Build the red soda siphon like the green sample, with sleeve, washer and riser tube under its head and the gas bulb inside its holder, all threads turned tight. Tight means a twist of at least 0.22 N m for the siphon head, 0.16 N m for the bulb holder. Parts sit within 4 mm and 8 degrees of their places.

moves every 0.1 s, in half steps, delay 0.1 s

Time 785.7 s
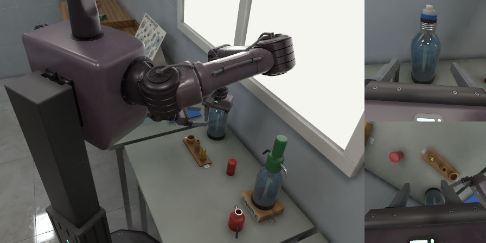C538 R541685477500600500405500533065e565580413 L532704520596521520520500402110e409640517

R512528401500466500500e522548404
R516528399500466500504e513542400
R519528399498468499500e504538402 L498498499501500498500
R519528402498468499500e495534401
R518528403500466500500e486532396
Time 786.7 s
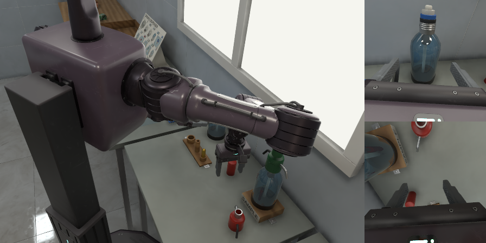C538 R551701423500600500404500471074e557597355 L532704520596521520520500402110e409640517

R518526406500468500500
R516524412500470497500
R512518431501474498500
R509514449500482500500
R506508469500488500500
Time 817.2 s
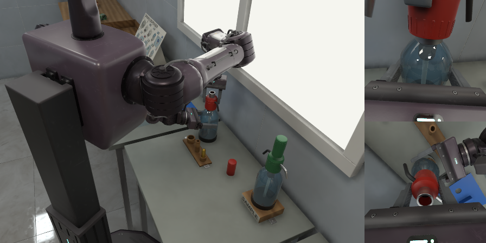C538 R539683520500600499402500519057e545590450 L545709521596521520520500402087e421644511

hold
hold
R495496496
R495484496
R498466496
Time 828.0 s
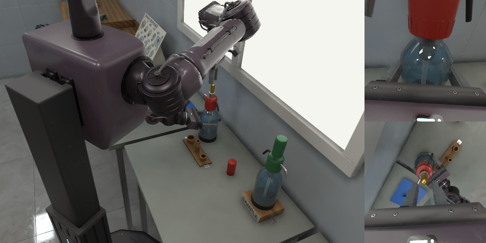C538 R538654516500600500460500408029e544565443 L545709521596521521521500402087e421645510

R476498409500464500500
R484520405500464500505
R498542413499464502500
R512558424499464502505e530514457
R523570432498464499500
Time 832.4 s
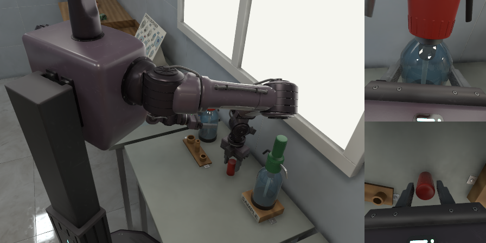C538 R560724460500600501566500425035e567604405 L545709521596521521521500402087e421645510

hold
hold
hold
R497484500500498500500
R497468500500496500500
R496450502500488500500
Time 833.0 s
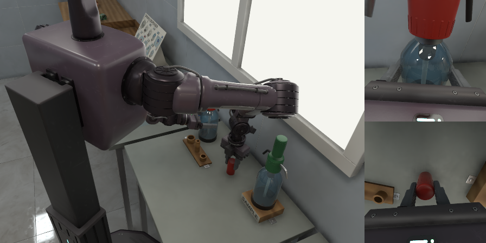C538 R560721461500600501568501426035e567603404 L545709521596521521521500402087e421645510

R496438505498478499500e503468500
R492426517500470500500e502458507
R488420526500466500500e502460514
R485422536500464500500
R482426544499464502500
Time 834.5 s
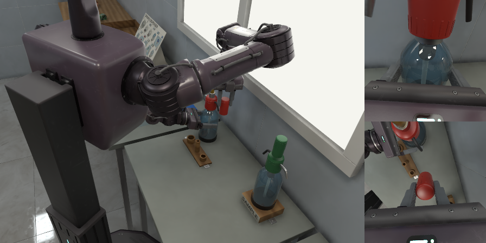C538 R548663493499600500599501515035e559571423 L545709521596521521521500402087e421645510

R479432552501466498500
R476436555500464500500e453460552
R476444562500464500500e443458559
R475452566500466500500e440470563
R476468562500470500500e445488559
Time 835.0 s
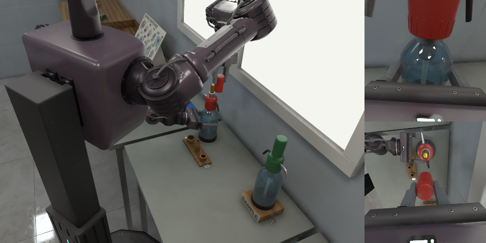C538 R542647510499600499589501546035e546560436 L545709521596521521521500402087e421645510

R480484553503474500500
R484494538503482500500
R490498523500488500500
R494500508500494500500
hold
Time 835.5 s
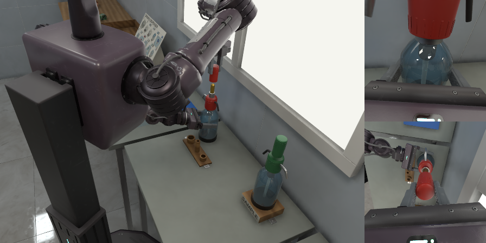C538 R539646520500600500580501560035e538560445 L545709521596520521521500402087e421645510

hold
hold
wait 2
R498500496
R499500494
hold
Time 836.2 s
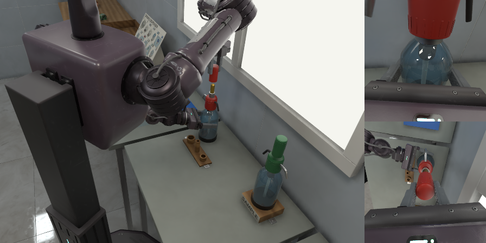C538 R539646520499600500580500560035e538560445 L545709521596521521521500402087e421645510

hold
hold
R497514498
R497530498
R498542496
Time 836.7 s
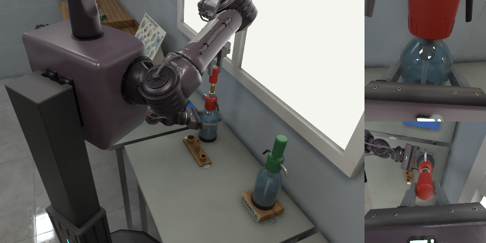C538 R539649519499600500580501560035e539562445 L545709521596521521521500402087e421645510

R498544496
R498538496
R497526498
R497514498
hold
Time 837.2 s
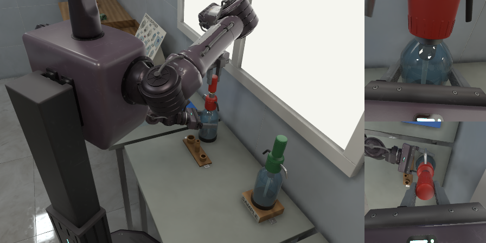C538 R539658520499600500580500560035e541566446 L545709521596521521521500402087e421645510

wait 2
R498500496
R500504497
R500508497
R498510496
R498510496
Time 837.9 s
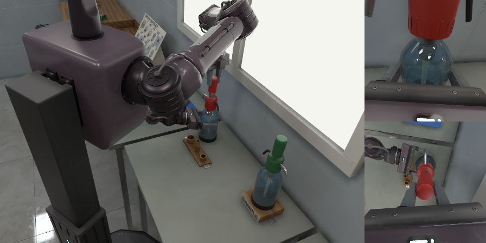C538 R539660520499600500580501560035e541567447 L545709521596521521521500402087e421645510

R497510498
R497510498
R498508496
R498504496
hold
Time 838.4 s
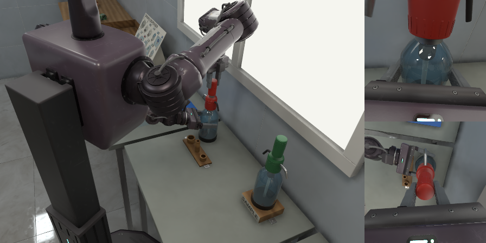C538 R539662519499600500580500560035e541568447 L545709521596521521521500402087e421645510

hold
R498498496 L498496499500498500500
hold
hold
hold
hold
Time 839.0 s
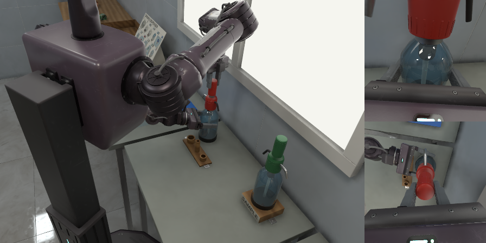C538 R539662519499600500580500560035e541568447 L545709521595521522522500402087e421645510

hold
R498498496500522500500
R498498496500546500500
R498498496500572500500
R498498496500592500500
R500498497500600500500
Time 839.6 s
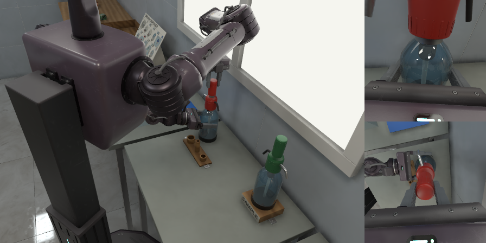C538 R539662519499600500599501513035e543572446 L545709521595521522522500402087e421645510

R498500496498602499500e496512509
R498500496498604499500e490500510
R498500496498604499500e492506511
R500500497497602500500e492504507
R500500497499602502500e493504510
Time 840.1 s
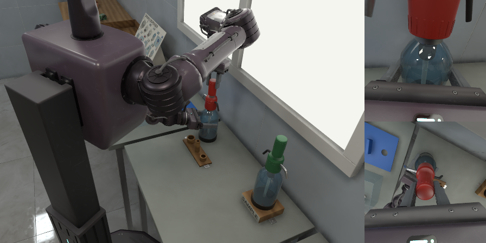C538 R539662520499600500567501425035e544573447 L545709521595521522522500402087e421645510

R498500496498602499500e492506511
R496500495498604499500e493506510
R498500496499604502500e494506508
R498500496499602502500e493504510
R498500496499602502500e493504510
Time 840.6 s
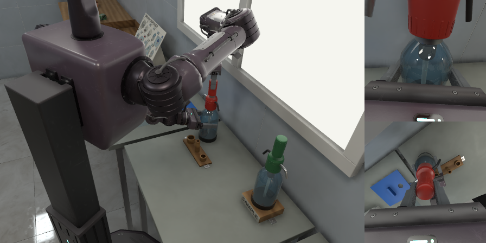C538 R539663520500600501476501403035e544573447 L545709521595521522522500402087e421645510

R498500496499602502500e494506508
R498500496499602502500e494506508
R498500496499602502500e496510509
R496500495499604502500e494504508
R496500495499604502500e495504506
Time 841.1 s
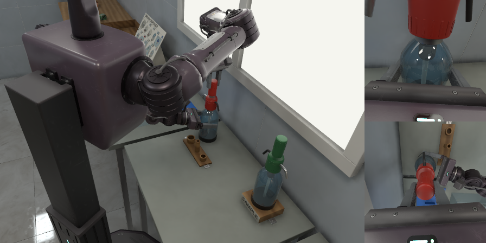C538 R539663520500600500406500465035e544573447 L545709521595521522522500402087e421645510

R498500496499602502500e495506506
R498500496499602502500e495506506
R498500496499604502500e498508503
R496500495499600502500
R496500495500582500500
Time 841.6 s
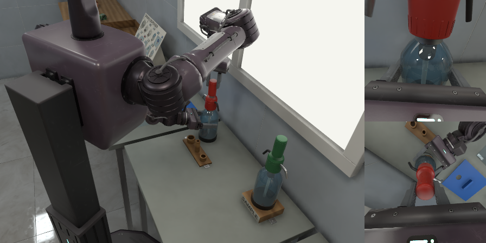C538 R539663520500600500418500557035e544575447 L545709521595521522522500402087e421645510

R498500496500558500513
R498500496500532503500
hold
hold
hold
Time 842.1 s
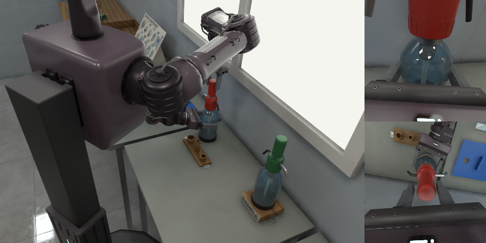C538 R539663519499600500437500577048e545577447 L545709521595521522522500402087e421645510

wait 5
R497498498
hold
hold
R497498498501476498500e490494510
R497498498501446498500
R498498496500418500500
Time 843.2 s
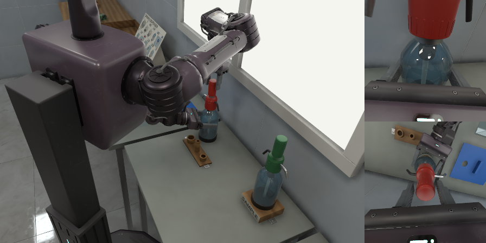C538 R539663520500600500423500563048e545575447 L545709521595521522522500403087e421645510

R500498497500396500500e483480510
R498498499500386500500
R497498498501384498500
R497498498501384498500e481476506
R498498496500384500500e484486508
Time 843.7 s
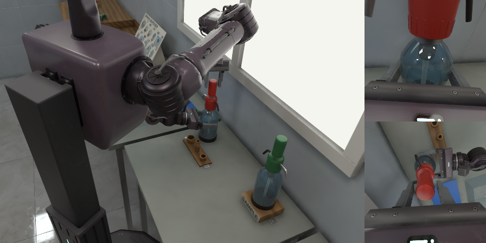C538 R539663520500600500406500465048e541569447 L545709521595521522522500403087e421645510

R500498497500384500500e492500507
R500498497502384501500e498506506
R500498497502384501500e498506506
R497498498500384500500e495506506
R497498498501384498500e494504508
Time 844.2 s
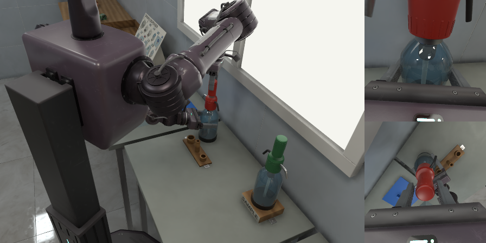C538 R539663519499600500489500401048e541568447 L545709521595521522522500403087e421645510

R497498498501382498500e495504506
R500498497500384500500e496506505
R497498498500384500500e495506506
R497498498502384501500e495504506
R497498498502382501500e496504505
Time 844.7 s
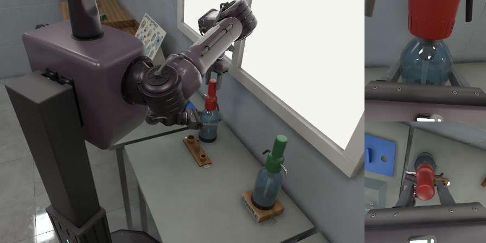C538 R539663520499600500584500445048e541568447 L545709521595521522522500403087e421645510

R500498497500384500500e495506506
R500498497501384498500e497506508
R497500498502382501500e495502506
R498500496500388500500e494502505
R498498496500408500500e495508506
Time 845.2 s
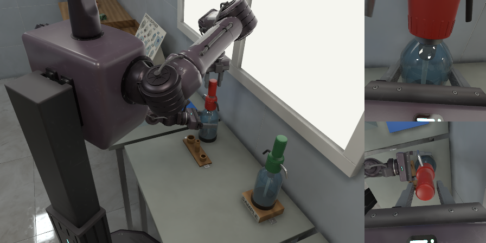C538 R539663520500600500587500549048e540567447 L545709521595521522522500403087e421645510

R497498498500434500476
R498498496500464500500e498508506
R498498496
hold
hold
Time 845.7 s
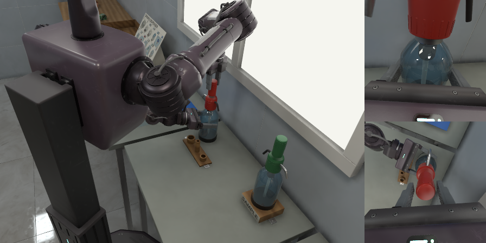C538 R539663519500600500567501574035e541568447 L545709521595521522522500403087e421645510

hold
hold
hold
R497498498500522500500
R497498498500548500500
R497498498500576500500
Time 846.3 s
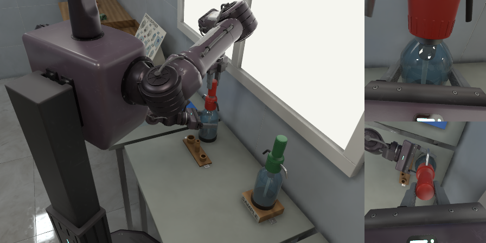C538 R539663520500600500579501561035e541569447 L545709521595521522522500403087e421645510

R497498498500596500500
R497498498500604500500
R498498496500606500500e501514506
R498498496500608500500e498508506
R498498496498608499500e494504508 L497496498501500498500
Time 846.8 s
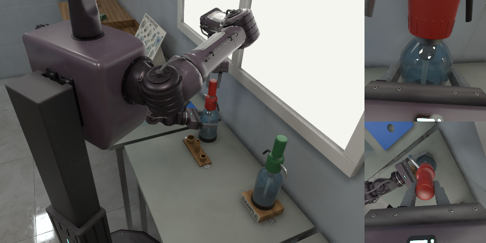C538 R539663520499600500595501470035e544574447 L545709521595521522522500402087e421645510

R498498496498606499500e491500508
R500498497498606499500
R500498497498608499500e493508510
R500498497498608499500e491502508
R498498496498608499500e491502508
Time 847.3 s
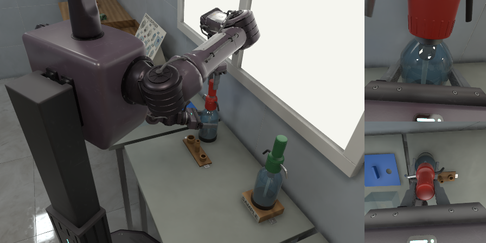C538 R539663520500600500525501403035e544574447 L545709521595521522522500403087e421645510

R498498496497608500500e491502508
R498498496499606502500e493504510
R498498496499606502500e493504510
R498498496497606500500e491502508
R498498496499608502500e493506510
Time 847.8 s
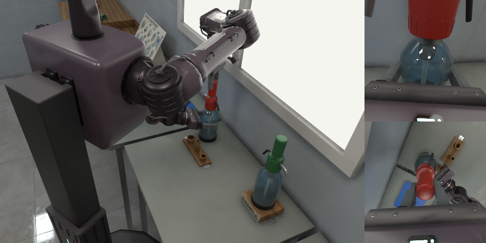C538 R539663520500600501432500427035e544574447 L545709521595521522522500403087e421645510

R496498495499608502500e494506508
R496498495499606502500e494506508
R498498496499606502500e494506508
R498498496499608502500e492500507
R496498495499608502500
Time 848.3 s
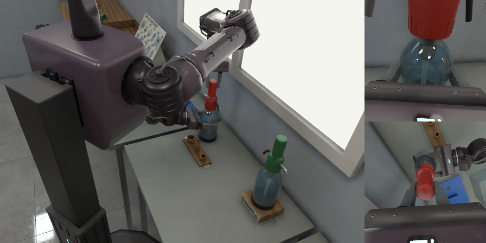C538 R539663520500600500402500520035e543574447 L545709521595521522522500403087e421645510

R496498495499604502500
R498498496500584503500e502518504 L498496499
R498498496500560503513
R495498496500534503500
hold
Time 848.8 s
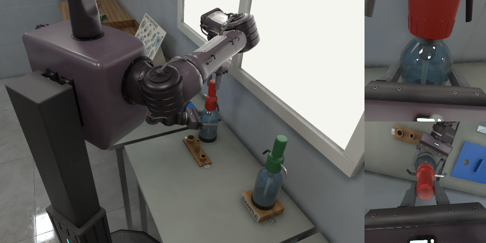C538 R539664520500600500436500577035e545577447 L545709521595521522522500402087e421645510

hold
hold
hold
hold
hold
R498498496500476500500
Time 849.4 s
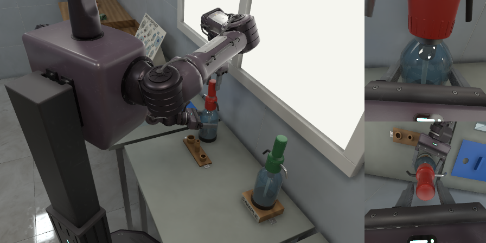C538 R539664520499600500436499577048e545577447 L545709521595521522522500403087e421645510

R498498496501446498500
R497498498501418498500
R498498499500396500500e483480510
R498498496500386500500
R497498498501382498500
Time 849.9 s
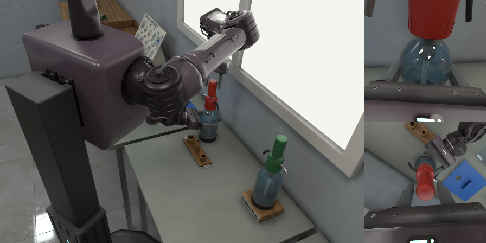C538 R539664520499600500402499519048e543572447 L545709521595520522522500403087e421645510

R497498498501382498500e478476509
R500498497500384500500e484486508
R500498497500384500500e492500507
R498500496502384501500
R498498496500384500500e494500505
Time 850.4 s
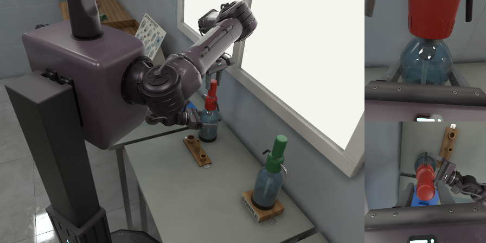C538 R539664520500600500439500421048e541568447 L545709521595520522522500403087e421645510

R498496496501384498500e497508508
R497498498500384500500e498510506
R498498499500384500500e495506506
R497498498502384501500e494502508
R498498496502384501500e496502505
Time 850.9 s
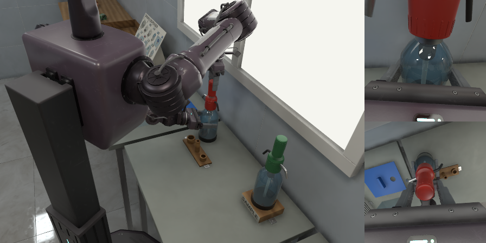C538 R539664520500600500543500410048e541568447 L544709521595520522522500403087e421645510

R500498497501382498500e496506505
R500500497501382498500e497510508
R497500498500384500500e495506506
R498498496502384501500e495504506
R498498496502384501500e495504506
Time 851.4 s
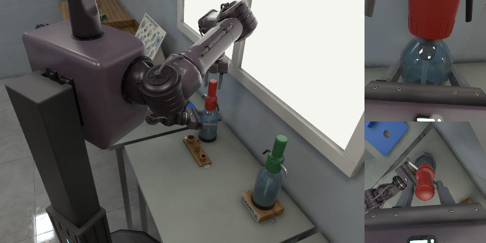C538 R539664520500600500600500498048e541568447 L544709521595520522522500403087e421645510

R498498496500388500500e495504506
R497498498501408498500
R498498496500434500476e494504508
R500498497500464500500
hold
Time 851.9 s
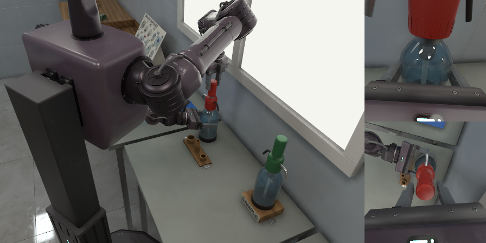C538 R539663520500600500569500572048e540568447 L545709521595520522522500403087e421645510

R498498496
hold
hold
hold
hold
R498498496500522500500
